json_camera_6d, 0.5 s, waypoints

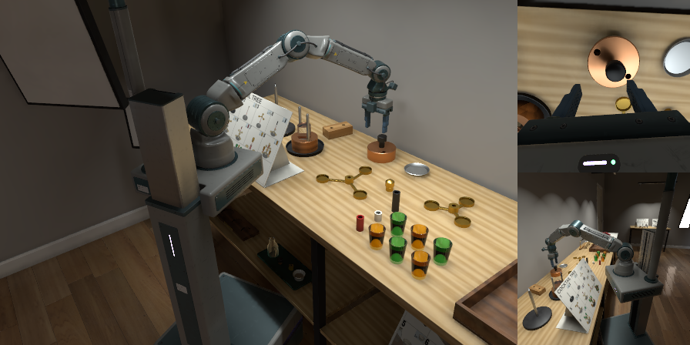R 461 -179 1802, 9 86 50, 65 33 -68, 70. Base. Camera 923, -8 -86 -50
{"arm": {"position": [0.461, -0.179, 1.802], "rotation": [0.756, -0.385, 0.529, 0.649, 0.335, -0.683], "gripper": 0.070}, "base": [0.000, 0.000, 0.000]}

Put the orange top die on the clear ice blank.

{"arm": {"position": [0.483, -0.160, 1.806], "rotation": [0.758, -0.385, 0.526, 0.646, 0.335, -0.686], "gripper": 0.069}, "base": [0.000, 0.000, 0.000]}
